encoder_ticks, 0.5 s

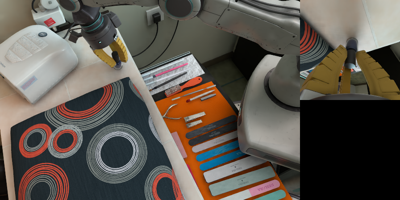R joints -8 65 40 91 155, 573 70 46, -27 -4 -96, 52 -85 -11, 22. Torso joints 366. Camera 254 462 649, 24 -42 -87, -93 -37 -8
1960,2784,2507,3081,3815,22,366

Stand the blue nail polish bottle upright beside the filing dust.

1960,2782,2520,3070,3815,13,366
